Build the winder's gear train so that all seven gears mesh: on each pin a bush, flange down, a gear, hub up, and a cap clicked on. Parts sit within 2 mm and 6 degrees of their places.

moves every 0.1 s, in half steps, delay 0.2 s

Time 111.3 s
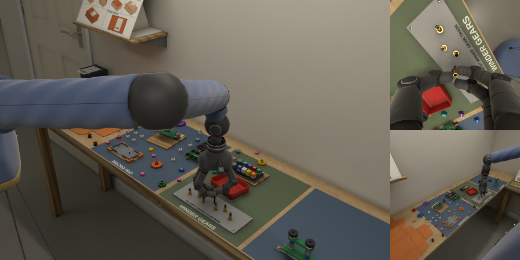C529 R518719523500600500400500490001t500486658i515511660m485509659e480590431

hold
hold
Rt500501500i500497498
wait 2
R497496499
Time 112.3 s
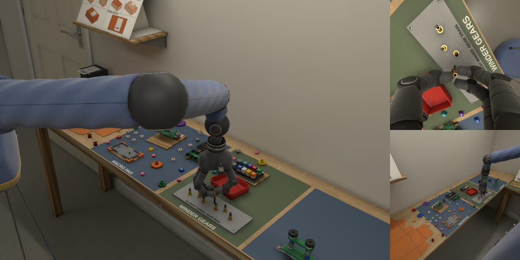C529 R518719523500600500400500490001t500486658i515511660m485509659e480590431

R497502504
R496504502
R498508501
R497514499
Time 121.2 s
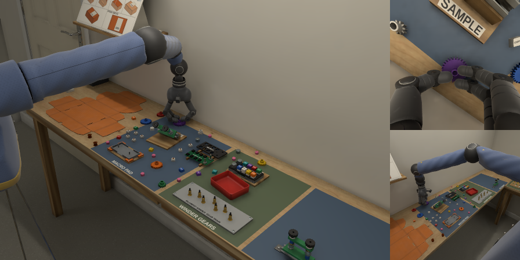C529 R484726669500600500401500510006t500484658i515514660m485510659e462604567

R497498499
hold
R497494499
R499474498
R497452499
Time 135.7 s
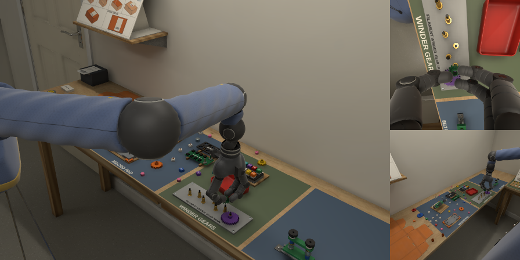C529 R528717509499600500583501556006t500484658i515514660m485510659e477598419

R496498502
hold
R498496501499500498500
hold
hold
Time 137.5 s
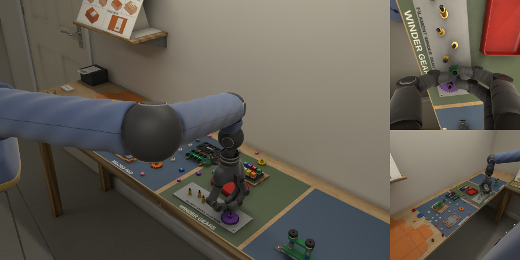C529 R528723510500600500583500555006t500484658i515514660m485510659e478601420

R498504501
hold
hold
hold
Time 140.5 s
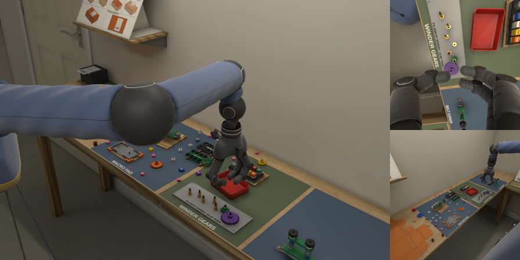C529 R527693511500600501583499556018t500479658i515519660m485520660e474583420

R454500619501472502500e529482584
R452508623503470501500e529496584
R451506621504468500500e527498585
R452504623505466502500e524498589
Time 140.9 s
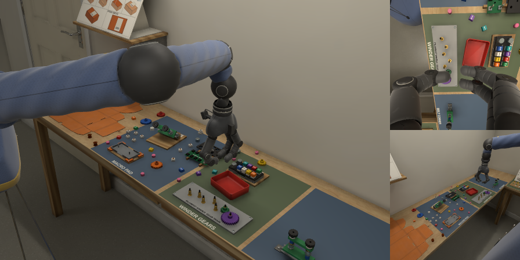C529 R518690537499600501570500571018t500479658i515519660m485520660e479575439

R453506624505462502500e522502589
R453508624507460501500e519504591
R452506623506458499500e515504593
R452506623506456499500e512504597
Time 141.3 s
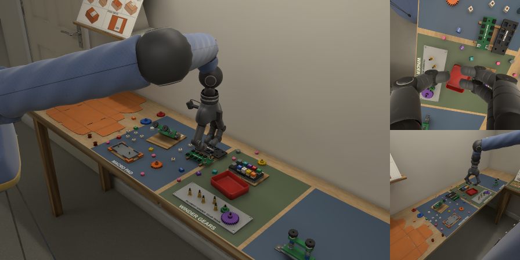C529 R510692559498600503552499586018t500479658i515519660m485520660e484574459

R452508623506454499500e509506598
R453508624509450500500e509520594
R452510623508448498500
R453510622510446497500
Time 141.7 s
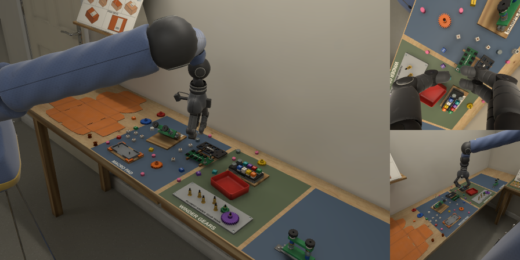C529 R500694586496600506521495598018t500479658i515519660m485520660e486575480

R452508623510442497500e494508599
R452510623510440497500e489506599
R453512624512438496500e484506602
R452514623513436494500e482512598
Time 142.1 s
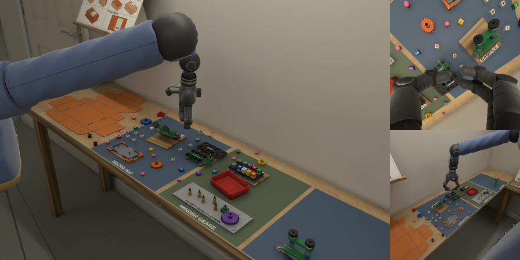C529 R490697612494599510480489597018t500479658i515519660m485520660e484576503

R453512620514434493500e478510598
R453514620514432493500e472508597
R455516621516430492500e467508599
R453518622517428489500
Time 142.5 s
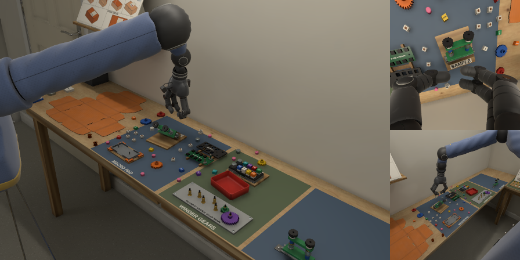C529 R479700641491598515432483571018t500479658i515519660m485520660e479577524

R455520621519428488500
R454524619519428488500
R455528616518442491500e459530592
R458534613516468496500e462546586
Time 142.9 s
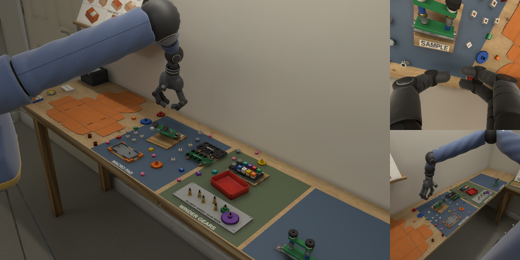C529 R471704663489597520407483531018t500479658i515519660m485520660e470579545

R462542599513488500500e470558571
R473554572
R484556544
R494552519
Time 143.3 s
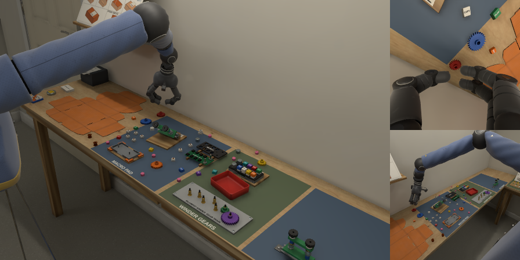C529 R462713686485595526402483508018t500479658i515519660m485520660e463589561

R499538503
hold
hold
R499496498
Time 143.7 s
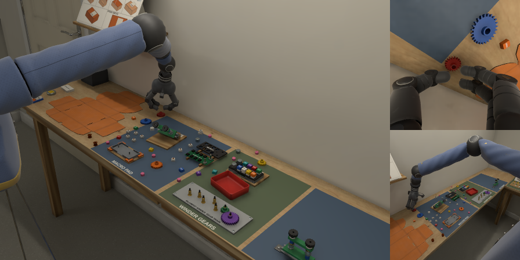C529 R461723690485595527402483508018t500479658i515519660m485520660e462595564

hold
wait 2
R499500498
hold
hold
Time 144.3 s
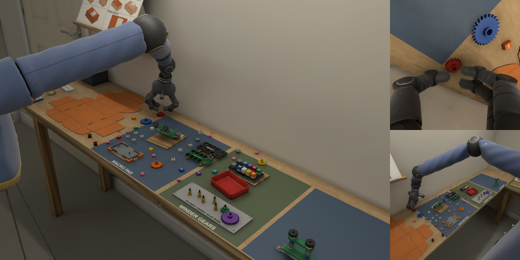C529 R461723690486595527402483508018t500479658i515519660m485520660e462595564

R500498500
hold
hold
hold
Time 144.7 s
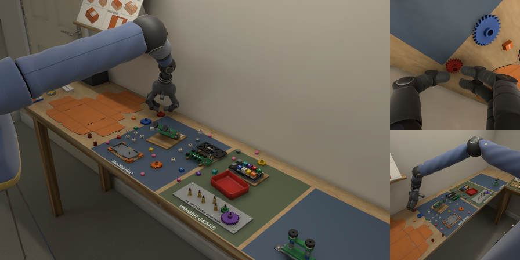C529 R462723690486595527402483508018t500479658i515519660m485520660e462596564

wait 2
R496504500500502500500t500501500i500499500m500499500
R493512499t500503499i500498499m500498499
R495516498t500505500i500495500m500495500
R497514499i500495500
Rt500503500i500495500m500496500
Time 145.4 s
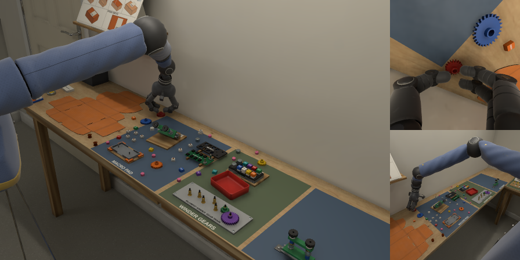C529 R461726689486595527402483509014t500482658i515518660m485518660e463597564

Rt500503500i500495500m500495500
R497498499t500503500i500495500m500495500
Rt500499500i500500499
Rt500498500i500500499m500495500
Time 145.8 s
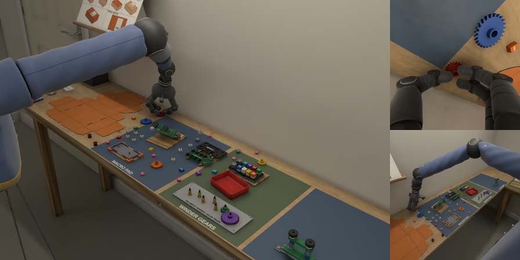C529 R461727690486595527402483509006t500484659i515514661m485512660e463598564

Rt500501499i500498498m500501500
Rt500503499i500496499m500500499
R498496501
R498486501
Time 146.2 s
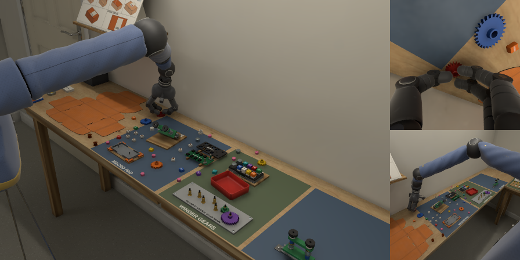C529 R461727689486595527402483509005t500484658i515513660m485510660e463598564

R497478499i500496498
R499482498m500499500
Rt500502499i500498499
R498498501
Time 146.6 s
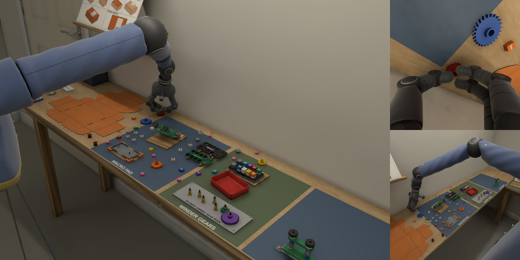C529 R461724689486595527402483509001t500486658i515510659m485510659e463596564

Rt500504501i500497501m500497501
hold
Rt500504501
Rt500490500i500511500m500512500
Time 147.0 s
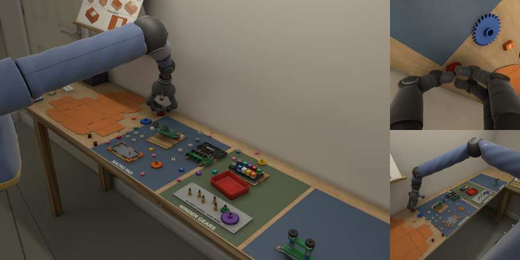C529 R461724690486595527402483509000t500490658i515508660m485507660e463596564

Ri500512500
Rt500490500
hold
hold
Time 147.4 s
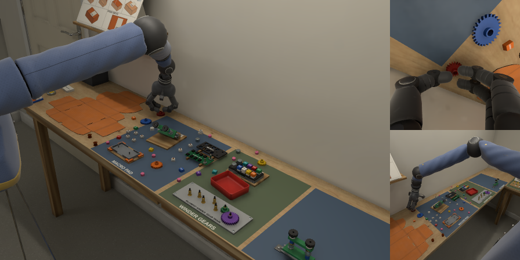C529 R461724690486595527402483509015t500481658i515518660m485518660e463596564

hold
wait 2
R499480498
R500470500
R500484500500498500500
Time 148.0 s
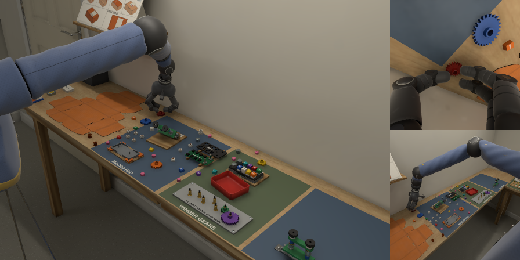C529 R461722690486595528402483509018t500479658i515519660m485519660e463596564

R500512500
R500516500
hold
hold
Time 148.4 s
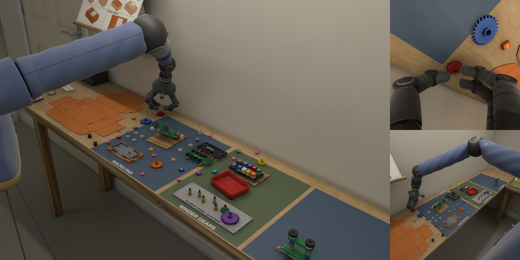C529 R462723690485595527402483509018t500479658i515519660m485519660e463596564

hold
hold
hold
hold
hold
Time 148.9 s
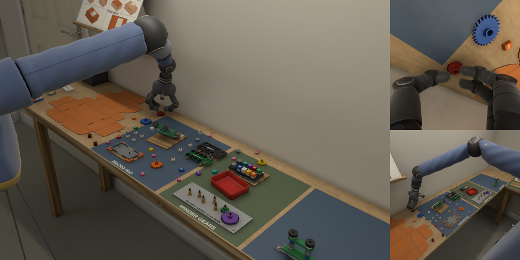C529 R461723690485595527402483508018t500479658i515519660m485519660e463596564

R498484501500504500500e496492502
R496474502500510500500
R496478506499520498500
R496494509500528500500
R496512509500522500500
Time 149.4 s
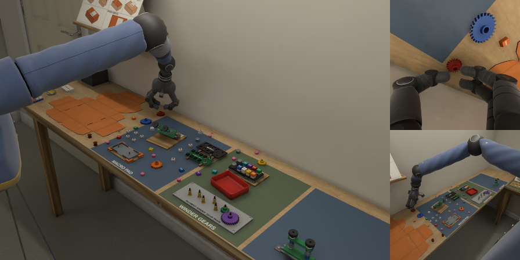C529 R461720691489595528403483519018t500479658i515519660m485519660e463594563

R497522504
hold
R497504499
hold
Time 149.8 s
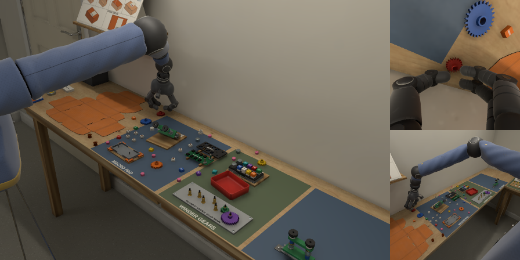C529 R461723691491595529405483525018t500479658i515519660m485519660e463597564

hold
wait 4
R497506499t500502500i500499500m500499500
R496514500500498500500t500503499i500498499
R496516500t500505500i500495500m500495500
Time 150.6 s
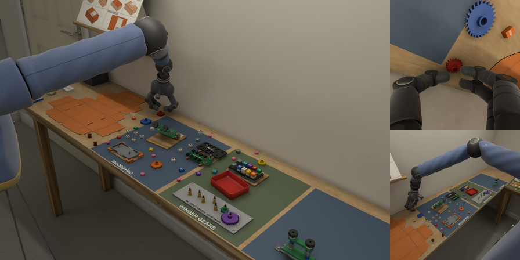C529 R461724691491595529405483525016t500480658i515519660m485519660e463598564

R497512499t500504500
R499506498i500496500m500495500
Rt500503500i500495500m500495500
Rt500503500i500495500m500495500
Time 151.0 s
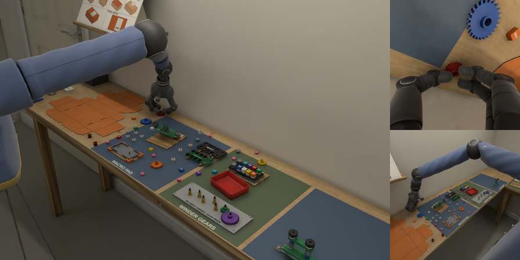C529 R461727691490595529405483524008t500484658i515514660m485514660e463600564

Rt500499500i500501500m500495500
Rt500498500i500501499m500495500
Rt500501499i500498499m500500499
Rt500503499i500496499m500501499
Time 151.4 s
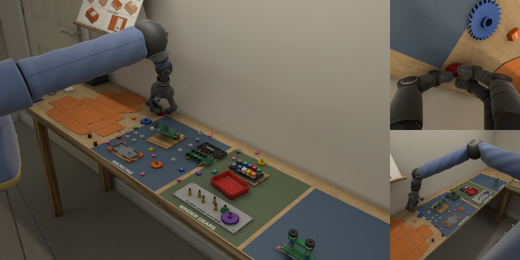C529 R461727691490595529405483524005t500484659i515514660m485509660e463600564

Rm500501499
hold
R498496501
R498488501
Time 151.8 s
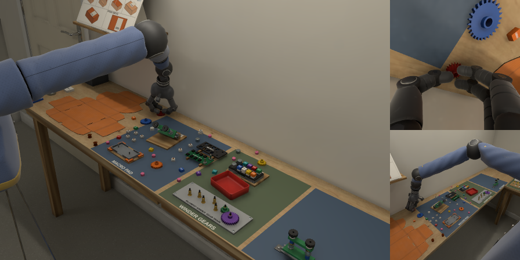C529 R461727691490595529405483524004t500485659i515513661m485510659e463600564

R497480499
R497482499
R497490499t500501499i500498499m500499500
Rt500502501i500497501m500498501
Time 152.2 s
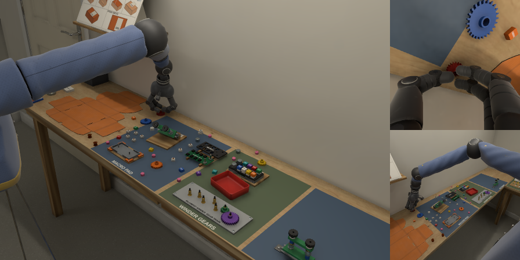C529 R461724691490595529405483524001t500487658i515510660m485510659e463598564

Rt500504501i500496501m500497501
Rt500495501i500506501m500507501
Rt500490500i500511500m500511500
Rm500511500
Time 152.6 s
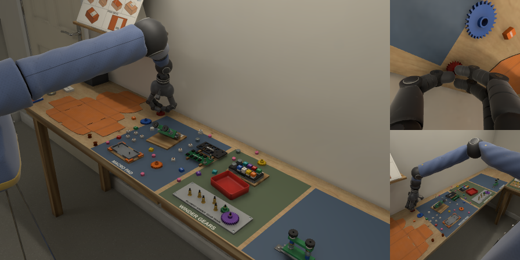C529 R461724691490595529405483524000t500489659i515508660m485509660e463598564

hold
Ri500503500
hold
hold
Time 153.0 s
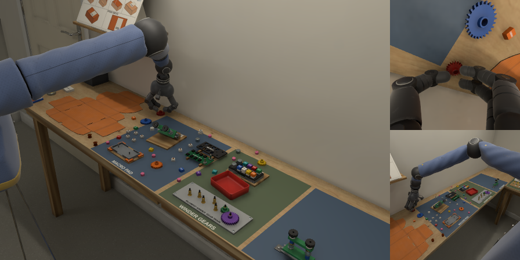C529 R461724691490595529405483524018t500479658i515519660m485519660e463598564

hold
R500482500
R500470500
R500484500500502500500
R497512499e498514505
R497518499e496512509
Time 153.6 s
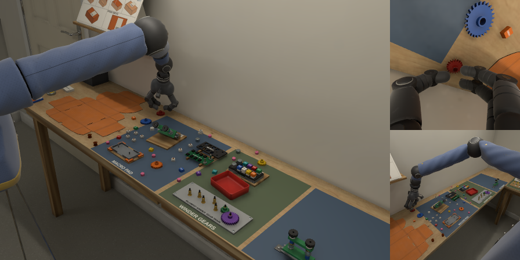C529 R461721691491595529405483525019t500479658i515520660m485519660e463596563

Re496506506
hold
hold
hold
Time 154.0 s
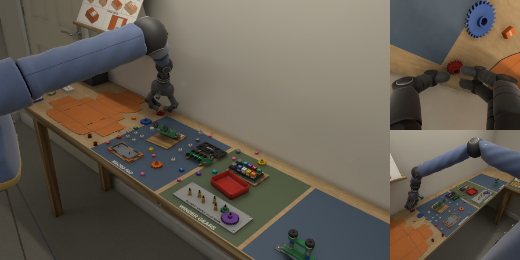C529 R461723691490595529405483525019t500479658i515520660m485519660e463597564

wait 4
R496500506500486500500
R495502512500472500500
R496502511502478499500
hold
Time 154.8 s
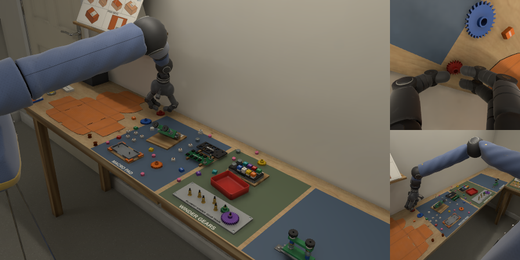C529 R461723692488595528403483519019t500479658i515520660m485519660e461597566

hold
hold
hold
hold
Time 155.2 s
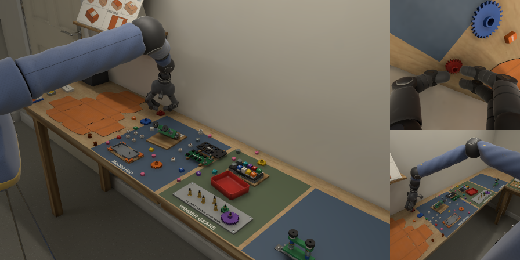C529 R461724693487595528402483512019t500479658i515520660m485519660e461597566

hold
R497504499t500502500i500499500m500499500
R497510499t500503499i500498499m500498499
R497514499t500506500i500495500m500495500
R499510498i500495500
R499504498i500495500m500496500
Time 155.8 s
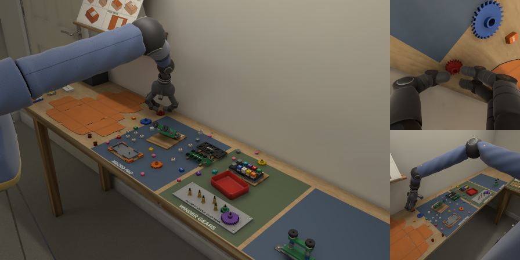C529 R461726693487595528402483512015t500481658i515518660m485518660e461599566

Rt500503500i500495500m500495500
Rt500498500i500499500m500495500
Rm500495500
Ri500500499m500495500
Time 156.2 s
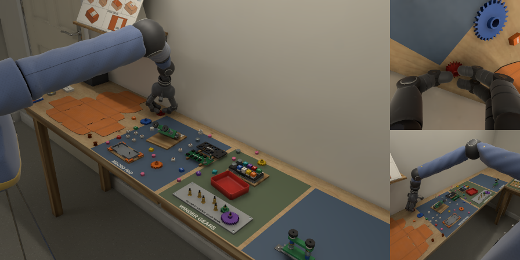C529 R461727693487595528402483512007t500484659i515514661m485513660e461599566

Rt500501500i500498500m500500499
Rt500503499i500497499m500500499
Rt500504499
hold
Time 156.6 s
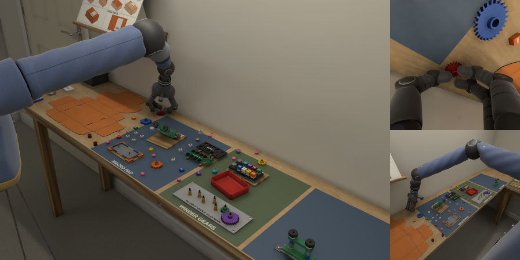C529 R461727693487595528402483512006t500483658i515513660m485509659e461599566

R497496499
R497488499
R498480501i500496498
R498482501m500499500
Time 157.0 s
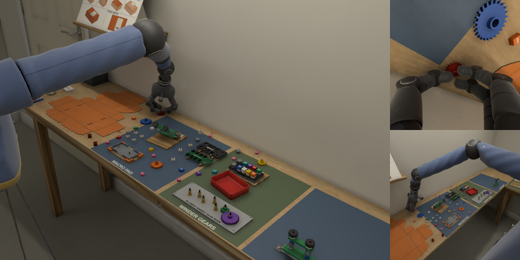C529 R461726693487595528402483512004t500485658i515514661m485509659e461599566

hold
Rt500501500i500499500
Rt500502501i500498501m500498501
Rt500496501i500506501m500508501
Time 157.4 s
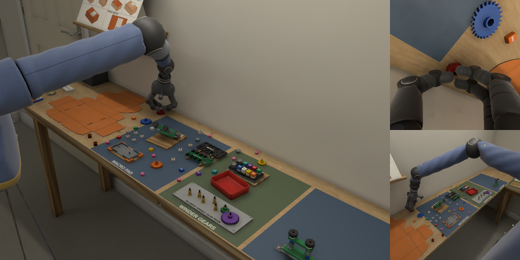C529 R461724693487595528402483512000t500487658i515510659m485508659e461598566

Rt500492501i500510501m500511501
hold
hold
hold
hold
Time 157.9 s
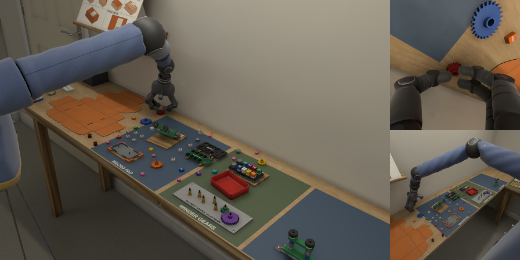C529 R461724693487595528402483512017t500479659i515519660m485519660e461598566

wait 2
R499482498498502501500
R500470496498504501500
R501474493500514500500
R500490491500524500500
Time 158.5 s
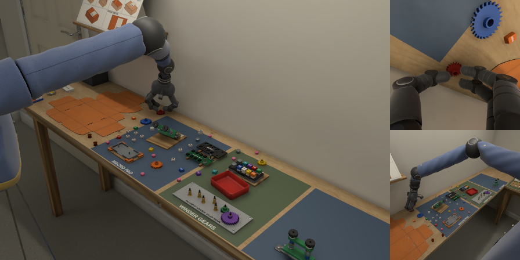C529 R461722693487595528402482513018t500479659i515520660m485519660e461596565

R499506494500520500500
R499518498
R497516499e496510509
Re496504506
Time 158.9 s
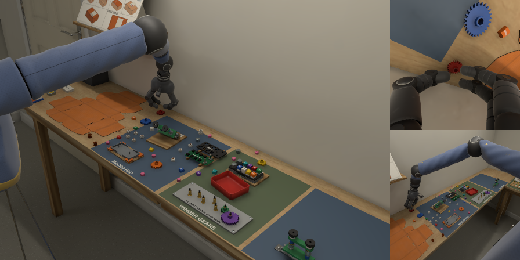C529 R461722691490595529405482525018t500479659i515520660m485519660e463597563

hold
R496498500
hold
hold
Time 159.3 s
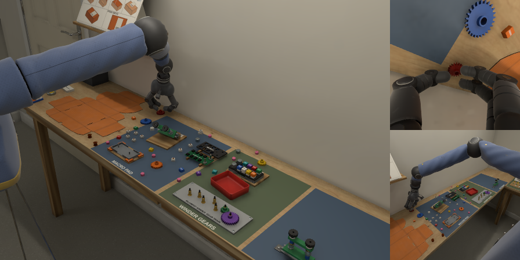C529 R461723691490595529405482525018t500479659i515520660m485519660e463597564

hold
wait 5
R496484511500490500500
R495476521500482500500
R495492521500482500500
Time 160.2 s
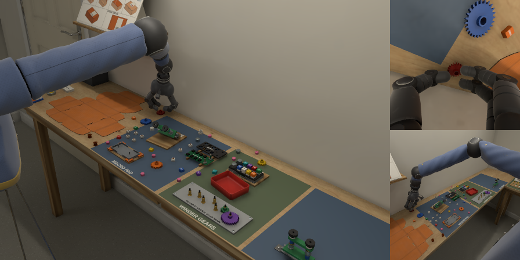C529 R461722692489595529404482523018t500479659i515520660m485519660e462597564

R495516512499488498500
R498518505
R498506501
hold
